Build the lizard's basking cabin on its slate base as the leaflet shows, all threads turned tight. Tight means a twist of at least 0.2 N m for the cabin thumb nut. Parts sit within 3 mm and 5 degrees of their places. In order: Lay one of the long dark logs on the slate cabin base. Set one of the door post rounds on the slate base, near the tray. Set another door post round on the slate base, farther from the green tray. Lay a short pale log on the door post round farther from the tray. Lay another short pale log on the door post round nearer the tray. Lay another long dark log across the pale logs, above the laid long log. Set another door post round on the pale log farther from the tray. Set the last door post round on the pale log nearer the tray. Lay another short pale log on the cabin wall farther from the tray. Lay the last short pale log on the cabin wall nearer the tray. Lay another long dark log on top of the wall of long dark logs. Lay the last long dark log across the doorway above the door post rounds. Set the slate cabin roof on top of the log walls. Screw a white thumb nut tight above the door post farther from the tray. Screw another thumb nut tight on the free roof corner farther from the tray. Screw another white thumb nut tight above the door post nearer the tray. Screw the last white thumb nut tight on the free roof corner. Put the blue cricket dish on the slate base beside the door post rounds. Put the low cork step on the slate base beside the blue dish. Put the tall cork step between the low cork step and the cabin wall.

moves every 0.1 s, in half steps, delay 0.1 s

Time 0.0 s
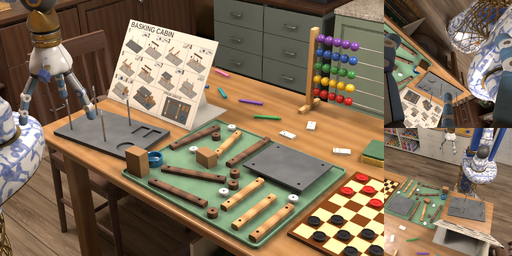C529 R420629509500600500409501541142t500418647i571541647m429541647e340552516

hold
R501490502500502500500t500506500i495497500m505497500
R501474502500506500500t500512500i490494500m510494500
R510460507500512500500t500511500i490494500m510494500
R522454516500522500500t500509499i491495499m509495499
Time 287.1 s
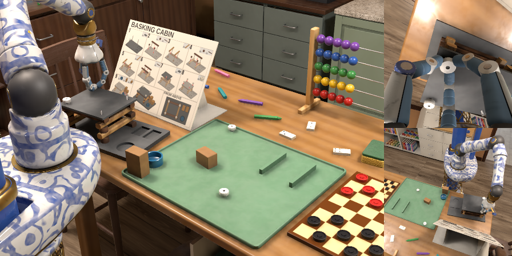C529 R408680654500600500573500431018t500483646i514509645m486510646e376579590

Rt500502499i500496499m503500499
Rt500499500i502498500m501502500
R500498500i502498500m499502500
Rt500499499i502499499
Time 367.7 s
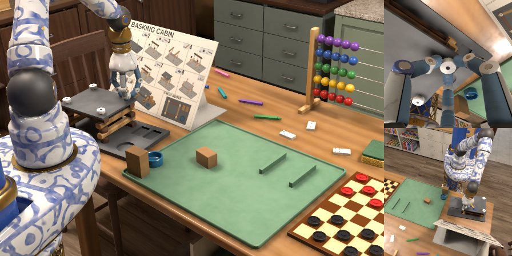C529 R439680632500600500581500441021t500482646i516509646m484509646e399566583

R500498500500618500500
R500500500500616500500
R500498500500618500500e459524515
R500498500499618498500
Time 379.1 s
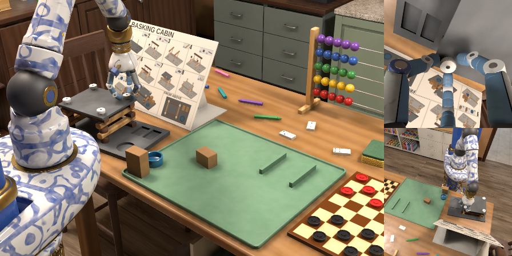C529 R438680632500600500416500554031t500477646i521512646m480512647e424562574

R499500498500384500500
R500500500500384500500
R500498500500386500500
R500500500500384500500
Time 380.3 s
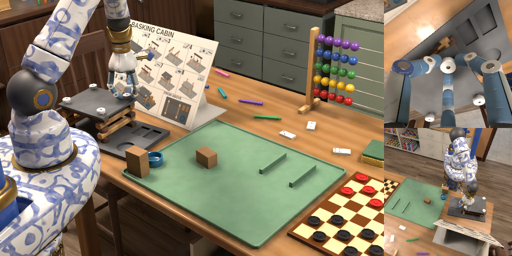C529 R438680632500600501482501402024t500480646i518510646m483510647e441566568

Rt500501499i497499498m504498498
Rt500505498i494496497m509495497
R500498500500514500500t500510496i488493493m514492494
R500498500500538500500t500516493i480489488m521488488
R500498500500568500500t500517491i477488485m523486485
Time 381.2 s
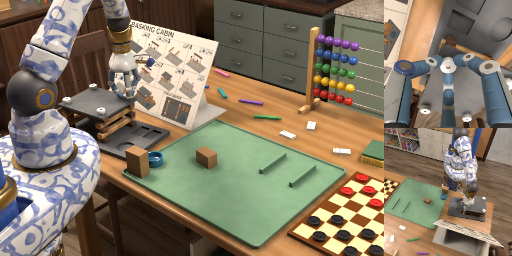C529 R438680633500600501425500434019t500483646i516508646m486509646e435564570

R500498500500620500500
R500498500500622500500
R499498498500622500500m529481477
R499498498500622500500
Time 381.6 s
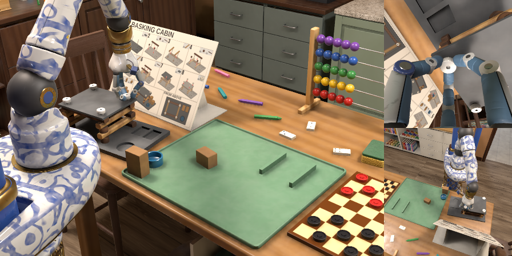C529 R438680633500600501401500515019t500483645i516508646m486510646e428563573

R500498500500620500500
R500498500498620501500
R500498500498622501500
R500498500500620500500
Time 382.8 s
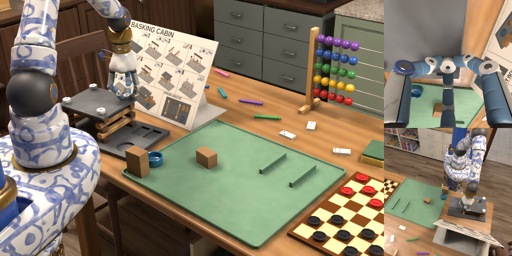C529 R439680632500600500594500533019t500483645i515508646m485509646e408563580

R500498500499618498500
R500496500502612499500
R500496500502596499500
R500498500500582500500
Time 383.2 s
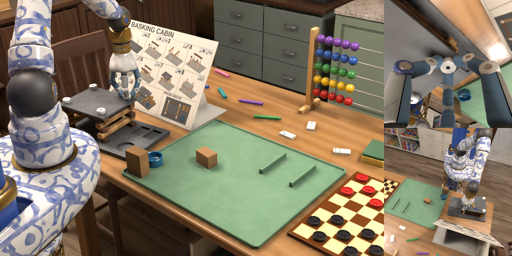C529 R438680632500600500587500451019t500483645i515508646m485509646e401565583

R500496500500572500500
R500496500500552500500t501521489i472487482m527482479
Rt501516492i477491487m521484485
R501496502500506500500t501518490i473490484m523482482
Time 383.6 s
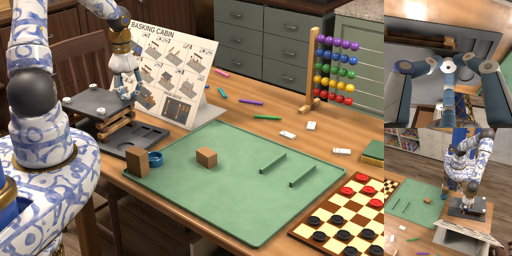C529 R438680632500600500552500414019t500483645i516507646m487510646e396567584

Rt501521489i470489481m526480479
Rt501523487i468487478m529479476
R500498500500522500500t501523487
R502498499500562500500t501523487i468487478m529478476
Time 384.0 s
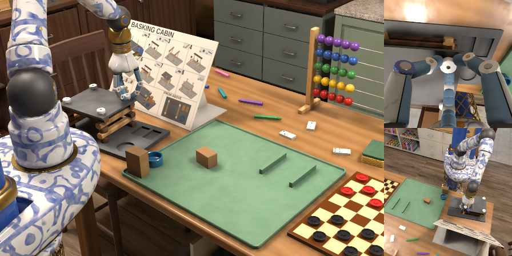C529 R438680632500600500549500413019t500483645i516508646m486510646e396567584

R502496499500592500500t501523487m528478476
R500496500500602500500
R503496500500582500500t501523487i467489478m527477476
R503496500499542498500t501523486i466491478
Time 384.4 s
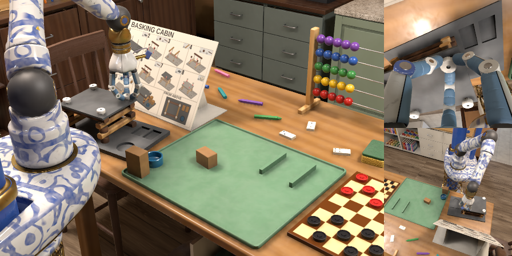C529 R438680632500600500496500400019t500483645i518506646m488511646e392569586

Rt501523487i465493478m524474476
R500496500500502500500t501523487i465494479m524472476
Rt501523487i465495478m524471475
R500496500500514500500t501522487
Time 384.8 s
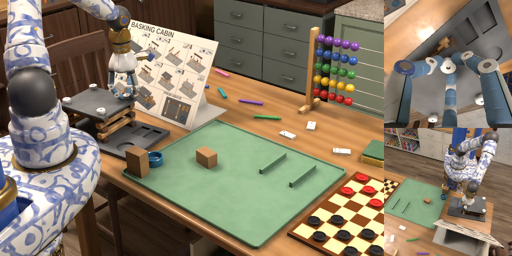C529 R439680632500600500477500403019t500483645i517504646m489514646e390571587

R500496500500536500500t501523487i465496479m524470475
R500496500500540500500t502522487m523469475
Rt502522487i464498479
Rt502522487i464499478m522467474
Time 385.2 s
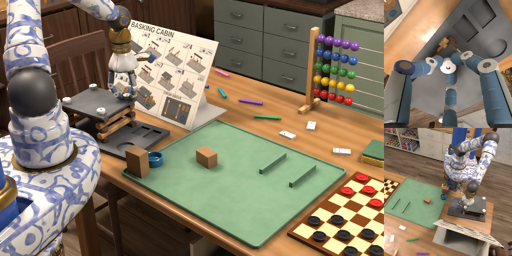C529 R439680632500600500460500408019t500483645i517504645m489514646e389572588

Rt502523487i463500478
Rt502523487m522466474
Rt502523487i463500478m521465474
Rt502523487i463501478
Rt502523487m521464473
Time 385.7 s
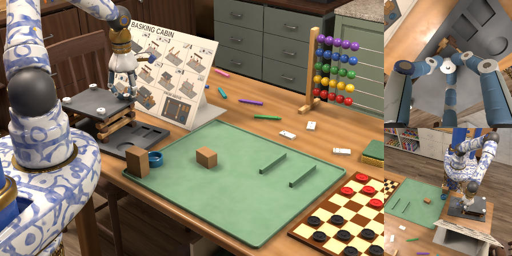C529 R439680632500600500459500409019t500483645i517505646m489514646e388572588

Rt502523486i466496478
R501498502t502524486i481485486
R504500495500502500500t501511494i503499503m514495491
Rt500497502i517509513m498516507
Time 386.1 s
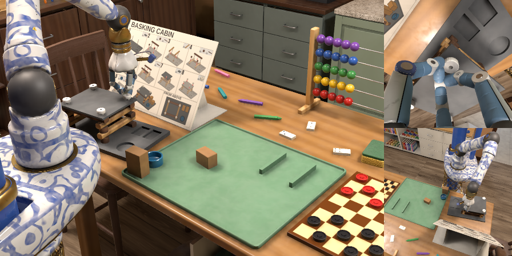C529 R439680633500600500458500409014t500486644i485507629m491488637e388572588

Rt500490502i524513513m489520509
Rt500490501i528510511m485523509
R500504493i533505511m483525508
Ri533505510m487519504
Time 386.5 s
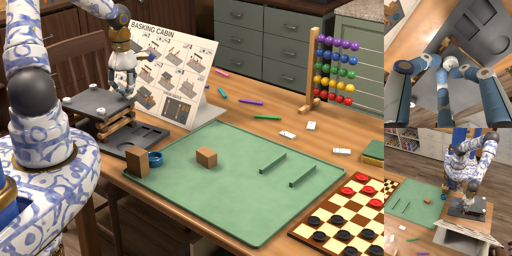C529 R438679633500600501457501410018t500478646i500513638m483501643e388571587

Ri534506511m498506501
Ri534507510m503499500
Rt500499500i535509510m504496499
Ri537509510
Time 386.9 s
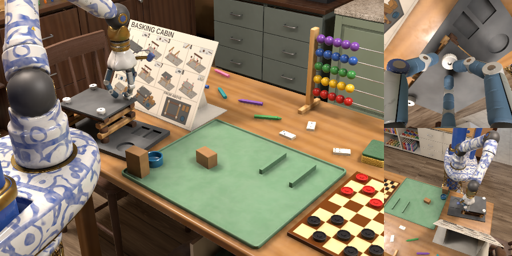C529 R438679633500600501457501410031t500475646i510511640m475516647e388571587

Ri539510510
Ri542510510m501499500
Ri544511509
R508510494i545511509
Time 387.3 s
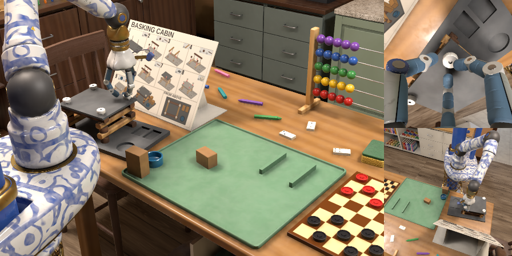C529 R437678633500600501457501410030t500474646i512511641m477513646e388571587

R510506493i546510508
R506502495i529507505e497504502
R500486500i483496498
R497482500i472494497
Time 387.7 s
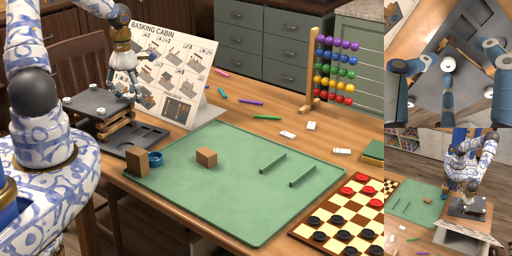C529 R439678632500600500457500410055t500474646i552519650m478513646e388571587

R500482500i476495496
R502486499
Ri495498499
R500498500
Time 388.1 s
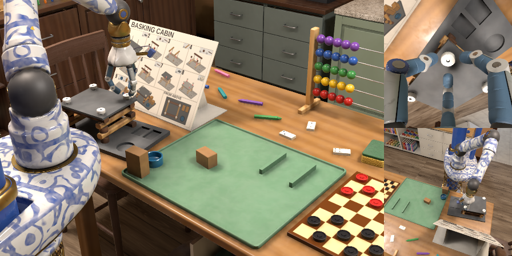C529 R439675632500600500458501409037t500474646i524514646m478513646e387570586

hold
Ri499500500
R502494496t500494500i504503500m495503500
R505484486t500488500i509506500m490506500
R512480469t500485500i513507500m487507500
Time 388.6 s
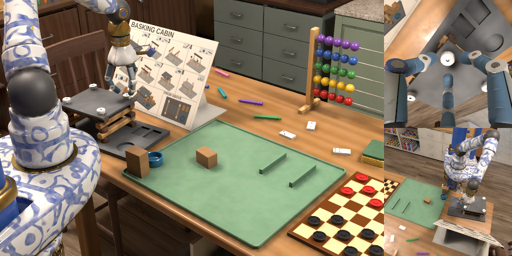C529 R439674632500600500458500409042t500471646i525514647m475514646e387570585

R523486443
R532498422i506503500m494503500
R537510408
R542518402
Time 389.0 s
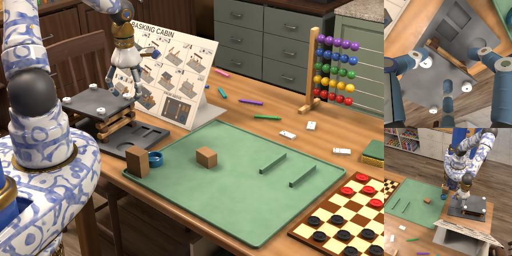C529 R444673619500600501458501409067t500458646i536520647m464520647e389564580

R544522398497498500500
R543524396
R541524397
R539522401
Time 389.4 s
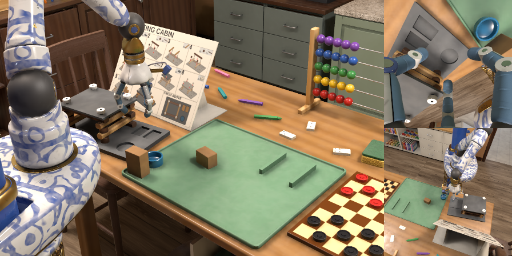C529 R453677597500600500458500409068t500458646i536521647m464521647e397559575

R535520412499498498500
R528516427
R521512445
R514508465
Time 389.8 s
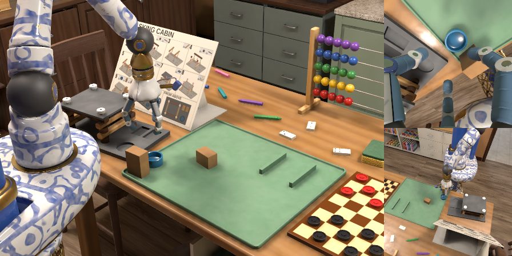C529 R460681580501600500459501409068t500458646i536521647m464521647e407557571

R506504485
hold
hold
hold
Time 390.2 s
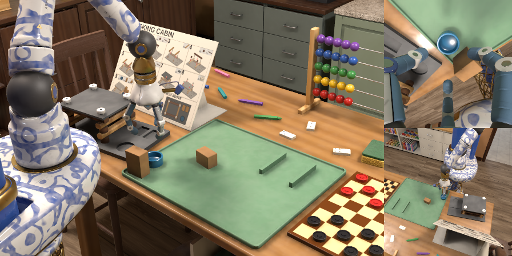C529 R461682577501600500459500409068t500458646i536521647m464521647e409556571

hold
R502520499
R502544499
R503566500
R500576500
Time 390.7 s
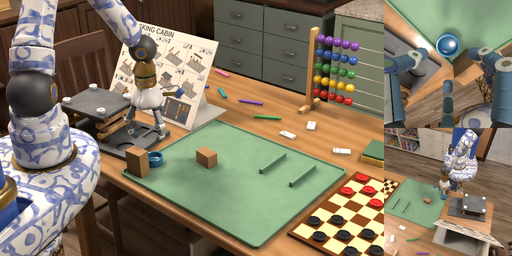C529 R461686577501600500459500409068t500458646i536521647m464521647e412559574

R499570498
R499558498
R500540500
R500526500
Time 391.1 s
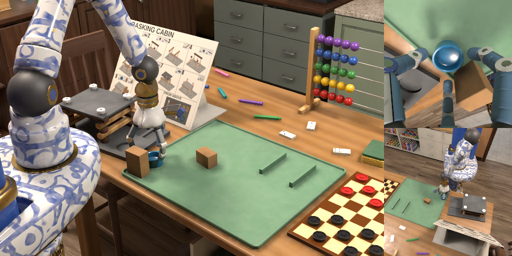C529 R461701577501600499459500409068t500458646i536521647m464521647e423567580

R500512500
R500502500501500502500
hold
Rt500502500i497499500m502499500
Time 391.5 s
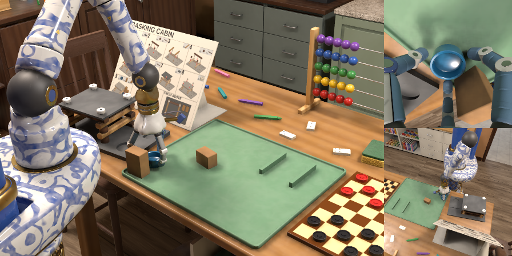C529 R461705577500600500459500409068t500458646i536521647m464521647e426569581

Rt500504500i495498500m504498500
Rt500504500m504498500
Rt500504500i496497500m504498500
Rt500504500i496497500m504498500
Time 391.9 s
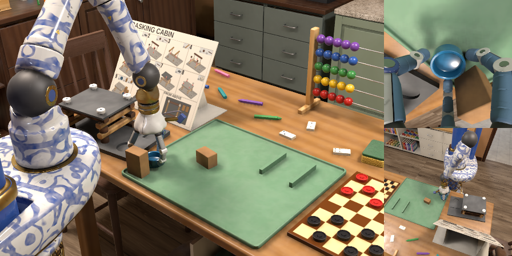C529 R461704577500600500459500409061t500461646i533519647m466519647e426569581

Rt500504500i496497500m504498500
Rt500504500i499499500m504498500
Rt500499500m504497500
Rt500501500i498499499m501499500
Rt500504499i493496498m505497498
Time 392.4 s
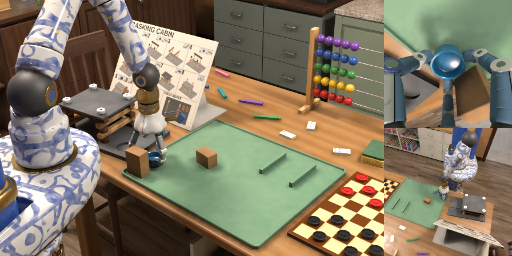C529 R461704577500600500459500409053t500465647i530517647m471517647e426569581

Rt500508498i490494497m509495497
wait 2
R500486500
R498472501
R492458506
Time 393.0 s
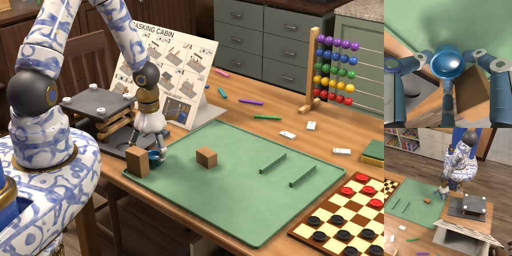C529 R461703577500600500459500409051t500466646i529517646m472516646e425568580

R484452515500498500500
R462460536500496500500
R442476553500494500500
R430490564499494498500
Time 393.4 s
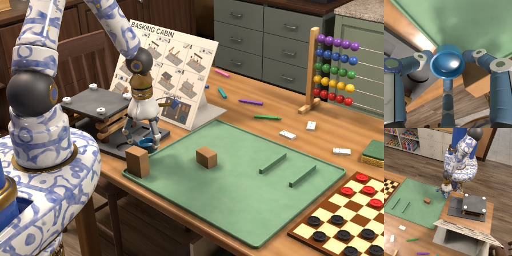C529 R456694582500600500461500408051t500466646i529516646m472516646e415562578

R429498565500494500500
R432502560500494500500
R445504550500494500500
R465514531
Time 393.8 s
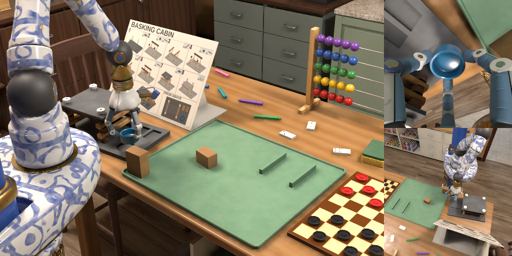C529 R441694595501600500465500406051t500466646i529516646m472516646e401562579

R484520515
R496516505501500502500
hold
hold
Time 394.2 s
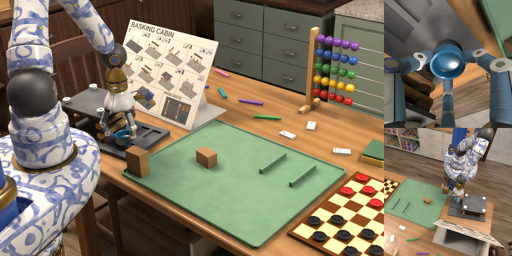C529 R438697598501600500466500406051t500466646i529516646m472516646e399565582

hold
hold
R500508497498500501500
R500516497
R500518500498500501500
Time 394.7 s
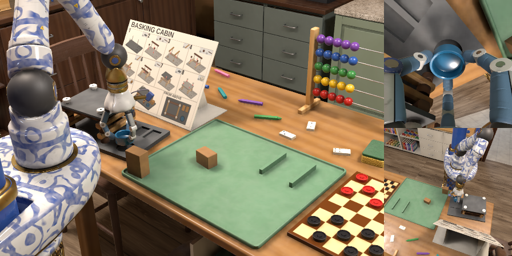C529 R438698598500600499466499406051t500466646i529516646m472516646e400566583

R500514500498500501500
R500510500
R501506502
R500506500
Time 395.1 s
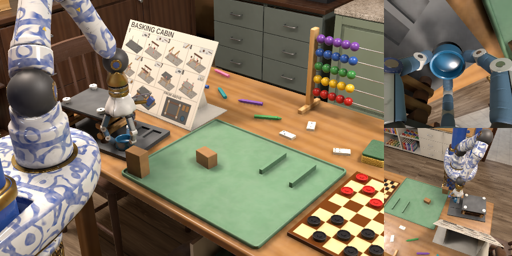C529 R438701598500600498466498406051t500466646i529516646m472516646e401567585

R500508500
R502508499
R500508500
R500506500
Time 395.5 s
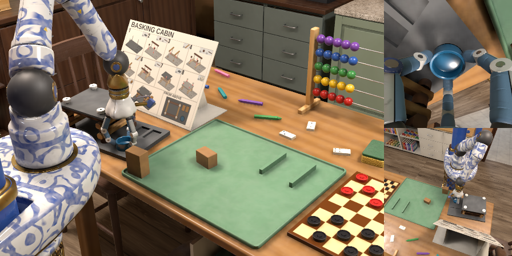C529 R438703598499600499466498406051t500466646i529516646m472516646e402568586

R500506500
hold
Ri491496498
hold
